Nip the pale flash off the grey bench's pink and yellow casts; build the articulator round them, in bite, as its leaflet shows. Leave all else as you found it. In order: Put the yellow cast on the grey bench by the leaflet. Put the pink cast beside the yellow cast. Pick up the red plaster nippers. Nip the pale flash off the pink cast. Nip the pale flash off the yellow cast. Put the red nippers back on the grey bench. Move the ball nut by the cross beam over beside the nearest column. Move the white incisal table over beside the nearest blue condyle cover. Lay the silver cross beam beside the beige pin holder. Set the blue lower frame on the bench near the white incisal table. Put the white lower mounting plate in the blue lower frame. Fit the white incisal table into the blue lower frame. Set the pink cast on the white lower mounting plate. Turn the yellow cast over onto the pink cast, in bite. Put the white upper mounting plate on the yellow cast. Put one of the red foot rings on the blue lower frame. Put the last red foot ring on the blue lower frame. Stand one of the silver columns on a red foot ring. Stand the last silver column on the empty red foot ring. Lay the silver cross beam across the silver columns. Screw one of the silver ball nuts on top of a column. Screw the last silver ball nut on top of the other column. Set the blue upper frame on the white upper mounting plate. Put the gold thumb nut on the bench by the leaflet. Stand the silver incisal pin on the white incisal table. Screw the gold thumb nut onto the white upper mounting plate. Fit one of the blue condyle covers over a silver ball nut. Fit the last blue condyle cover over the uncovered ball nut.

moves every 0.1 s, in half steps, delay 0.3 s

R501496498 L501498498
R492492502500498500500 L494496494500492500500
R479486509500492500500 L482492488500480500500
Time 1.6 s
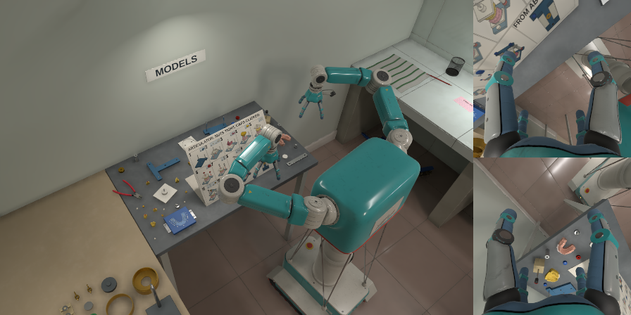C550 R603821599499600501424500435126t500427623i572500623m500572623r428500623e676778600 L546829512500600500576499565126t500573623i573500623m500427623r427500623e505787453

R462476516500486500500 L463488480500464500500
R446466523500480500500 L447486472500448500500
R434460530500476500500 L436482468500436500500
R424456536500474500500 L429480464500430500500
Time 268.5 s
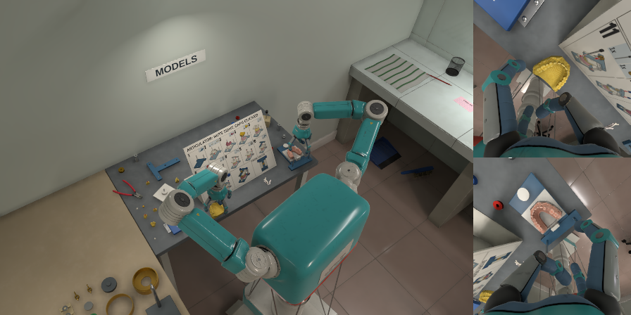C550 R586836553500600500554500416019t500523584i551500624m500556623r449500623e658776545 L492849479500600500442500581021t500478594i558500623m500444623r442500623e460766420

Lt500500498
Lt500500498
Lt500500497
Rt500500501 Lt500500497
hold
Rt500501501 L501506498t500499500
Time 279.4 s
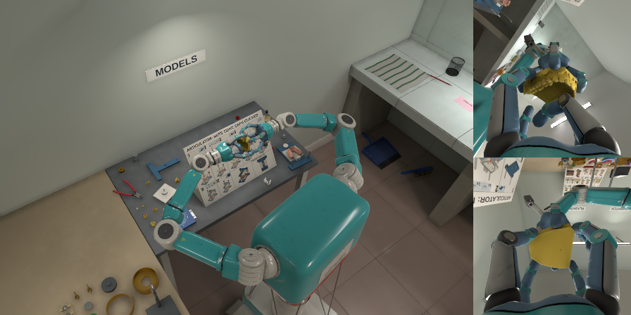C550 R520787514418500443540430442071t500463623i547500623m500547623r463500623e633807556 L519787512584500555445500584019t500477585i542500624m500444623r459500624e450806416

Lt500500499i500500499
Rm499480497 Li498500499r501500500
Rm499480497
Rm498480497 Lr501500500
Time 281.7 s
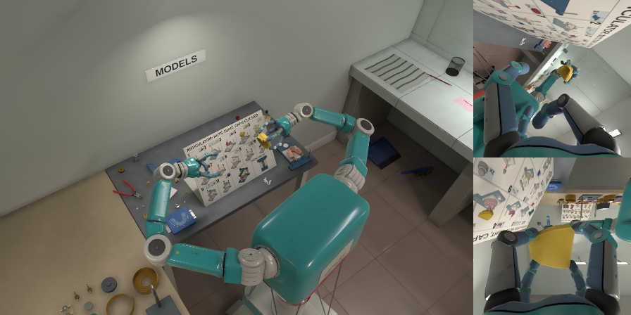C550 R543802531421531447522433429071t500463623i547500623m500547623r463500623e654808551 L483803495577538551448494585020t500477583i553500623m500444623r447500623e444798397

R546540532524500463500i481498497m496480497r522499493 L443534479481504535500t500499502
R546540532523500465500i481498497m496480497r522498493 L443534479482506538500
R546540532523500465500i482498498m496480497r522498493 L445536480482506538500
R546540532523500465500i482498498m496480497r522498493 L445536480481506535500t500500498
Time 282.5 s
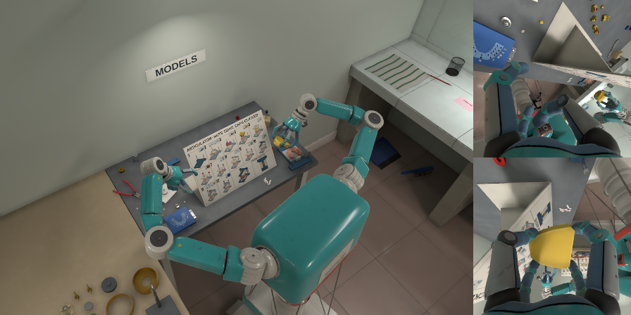C550 R564822546452582468491459409071t500463623i547500623m500547623r463500623e659795548 L457821486546584530458491590019t500477584i553500623m500444623r447500623e446787399

R543542530523500465500i482498498m496480497r522498493 L445536480479506534500t500500501
R538536527522500468500i482498498m496480497r522498493e491494504 L452532483481506531500
R532532522519500474500i482498498m496480497r522498493e491496504 L460528485484506525500t500499501
R525522516513500480500i482498498m496480497r522498494e494500503 L470518488490504519500t500499501
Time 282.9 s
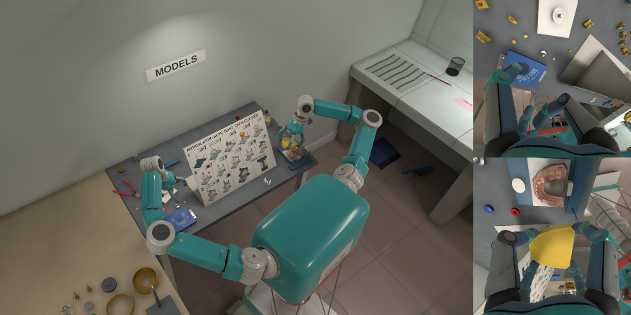C550 R574833554476596484483479404071t500463623i547500623m500547623r463500623e657794549 L444830482523596515465494593020t500477582i553500623m500444623r447500623e447785403

R519516510509500487500i482498498m496480497r522498494 L480512491492502514500
R512508507507500492500i482498498m496480497r522498494 L488508493495502509500t500500499
R506504501503500495500i482498498m495480497r522498493 L493502496497500505500t500501498
Ri482498498m495480497r522498493 L498500499499500502500
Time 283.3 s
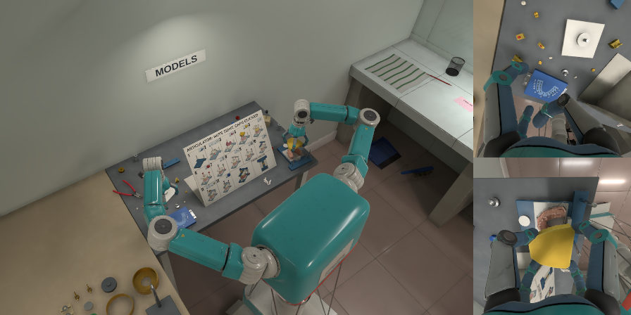C550 R581841560496600497481496402070t500463623i547500623m500547623r463500623e655793550 L434836478504600503469499595020t500477584i553500623m500444623r447500623e448784406

Ri483498498m495480497r522498493 L501498498
Ri483498498m495480497r522498493
R501496498i483498498m495481497r522498493 Lt500500501
Ri483498498m495481497r522498494
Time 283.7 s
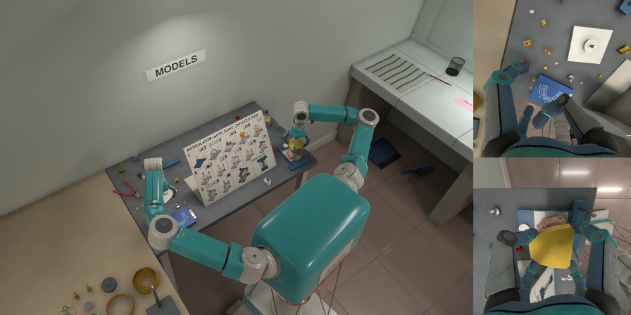C550 R583842561501600500480500402070t500463623i547500623m500547623r463500623e655794550 L432838478500600500470500595020t500477582i553500623m500444623r447500623e448784406

Ri483498498m495481497r521498494 Lt500499502
Ri483498498m495481497r522498493
Ri483498498m495481497r522498493
Ri483498498m495481497r522498493 Lt500500499
R502504501501502498500i483498498m495481497r522498493 Lt500501498
R501510503499502497500i483498498m495481497r522498493
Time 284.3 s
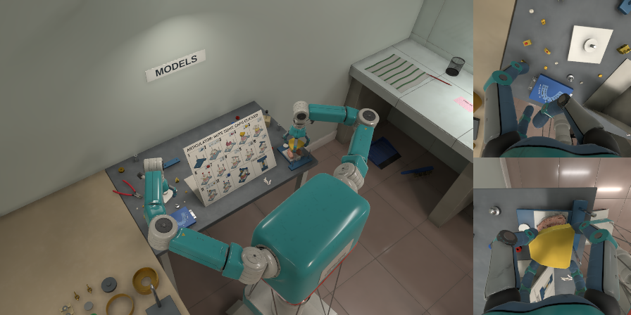C550 R583842561500600500480500402071t500463623i548500623m500547623r463500623e654794550 L432838478500600500470500595020t500477584i553500623m500444623r447500623e448784406

R500516500i483498498m495481497r521498493
R500518500498502499500i483497498m495481497r521498494
R501516498i483497498m495481497r521498494 Lt500500501
R503512499i483497498m495481497r521498494
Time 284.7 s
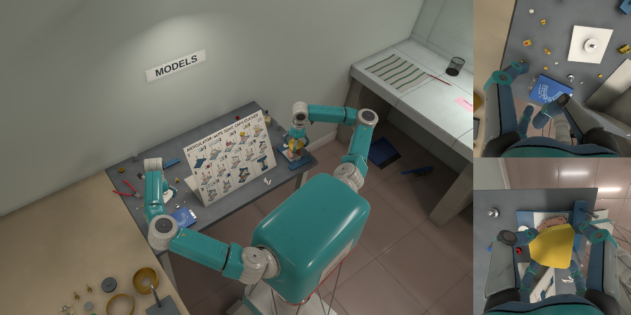C550 R583844561502600500480500402071t500463623i548500623m500547623r463500623e654795551 L432838478500600500470500595020t500477582i553500623m500444623r447500623e448784406

R501508498i484497498m495481497r521498494 Lt500499502
R501502498i484497498m495481497r521498494
R501500498t500514496i484497498m495481497r522498493
Ri483497498m494481497r522498493 Lt500500498
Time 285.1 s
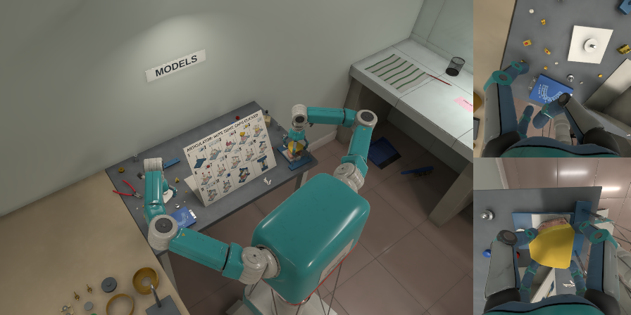C550 R583848562502600499479499402071t500463623i548500623m500547623r463500623e654796551 L432838478500600500470500595020t500477583i553500623m500444623r447500623e448784406

Ri484497498m494481497r521498493 Lt500501498
Rt500515496i484497498m494481497r521498494
Rt500511497i488498499m497486498r516498496
Rt500504499i496499500m499495500r506499499
Rt500499500i501500500m500501500r499500500 Lt500500501
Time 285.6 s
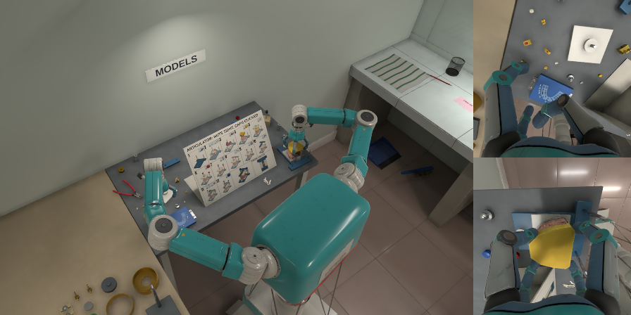C550 R583849561502600499479499402071t500463623i548500623m500547623r464500623e654797551 L432838477500600500470500595020t500477582i553500623m500444623r447500623e448784406

Rt500498500i502500500m500502500r498500500
Rt500497500i503500500m500503500r497500500 Lt500499501
Rt500496500i504500500m500504500r496500500 Lt500499501
Rt500490500i506500500m500506500r490500500
Rt500492500i502500500m500502500 Lt500500499
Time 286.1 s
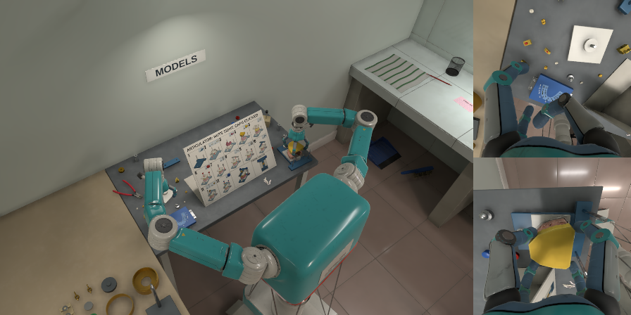C550 R583849561502600499479499402075t500461623i550500623m500550623r461500623e654797551 L432838477500600500470500595020t500477583i553500623m500444623r447500623e448784406

Ri499500500m500498500 Lt500501498
Ri495500500m500495500
Ri495500500
hold
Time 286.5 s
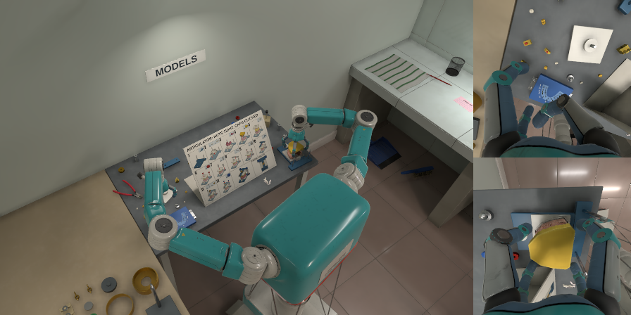C550 R583849561502600499479499402088t500452623i554500623m500554623r453500623e654797551 L432838478500600500470500595020t500477583i553500623m500444623r447500623e448784406

R501494498 Lt500500501
R501478498
R501460498 Lt500499502
R504438493
R509426484
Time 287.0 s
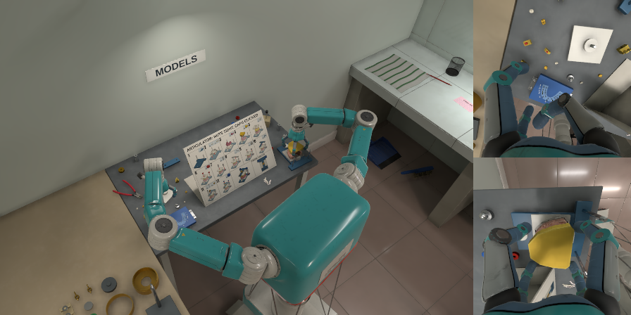C550 R583848561502600499479499402085t500452623i550500623m500549623r452500623e654797551 L432838478500600500470500595020t500477583i553500623m500444623r447500623e448784406

R515428472502500501500 Lt500500499
R520438463 Lt500501498
R519452465501500503500 L503496499
R515468472
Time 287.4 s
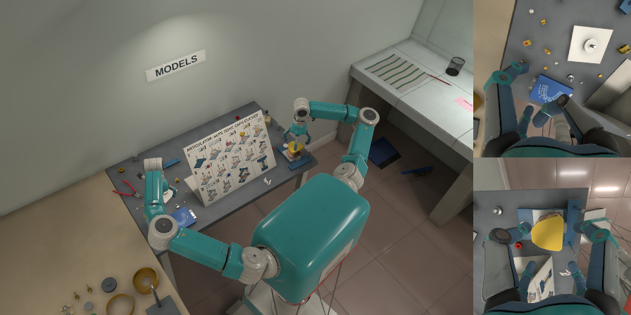C550 R584835559502600499479500402084t500452623i549500623m500549623r451500623e654792550 L432838478500600500470500595019t500477584i553500623m500444623r447500623e448784406

R510480481
R506488489 Lt500500501
R503494495
Lt500499502
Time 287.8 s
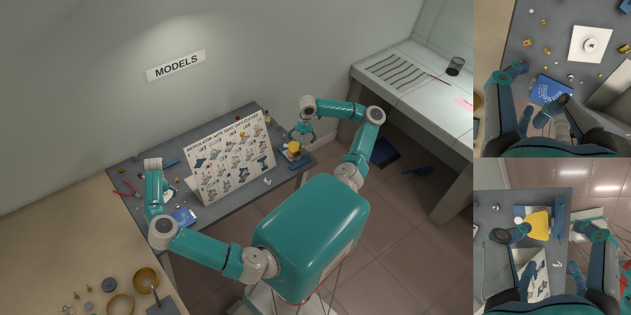C550 R587826553500600500479500402084t500452623i549500623m500549623r451500623e658787547 L432838478500600500470500595020t500477582i553500623m500444623r447500623e448784406

hold
hold
R501498498502500501500 Lt500500498 B501500499
B508500490
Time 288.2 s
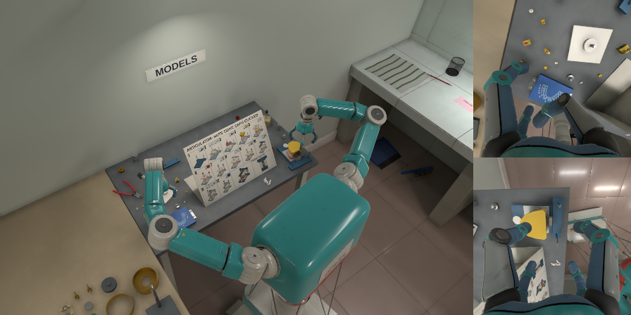C550 R588826552501600500479500402084t500452623i549500623m500549623r451500623e659786547 L432838478500600500470500595020t500477584i553500623m500444623r447500623e448784406

B520499474
R500500504 L499500506 B527499463
Lt500500501 B526499466
B516498481
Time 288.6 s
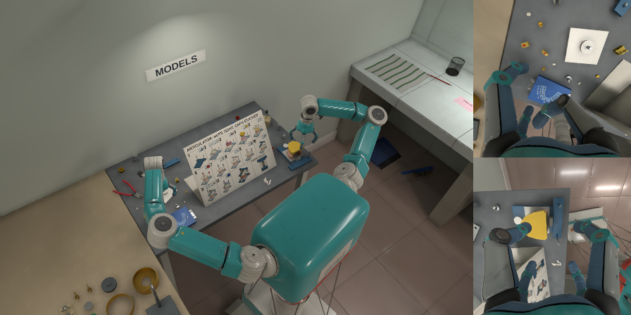C550 R589825553500600501477501403084t500452623i549500623m500549623r451500623e659786547 L432837481500600500472500596020t500477582i553500623m500444623r447500623e447784408

L502494492
Lt500500501
R502496496 Lt500500502
Lt500500501
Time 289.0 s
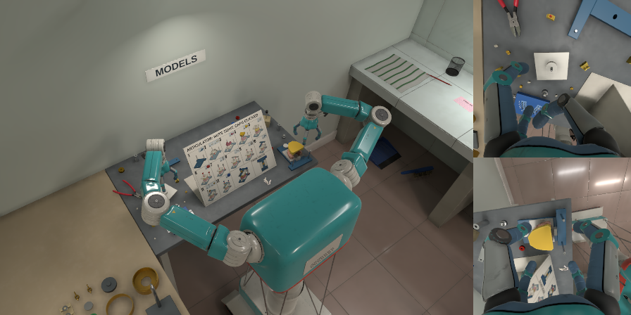C550 R593826559500600500468500405084t500451623i549500623m500549623r451500623e664786545 L431838502500600500481500598020t500477583i553500623m500444623r447500623e440784429

L500498500t500500499
Lt500501498
hold
hold
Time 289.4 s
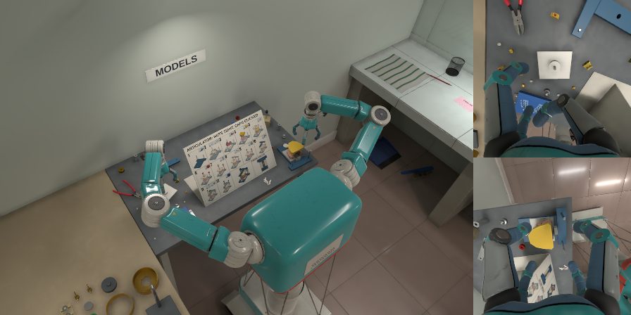C550 R592826559500600500469500405084t500452623i549500623m500549623r451500623e663786546 L430838501500600500480500598020t500477585i553500623m500444623r447500623e439784428

hold
L504512500t500502506i492500501m500509501r508500501 B500500500
L508526502t500524530i477500500m500527500r523500500
L509534505t500549539
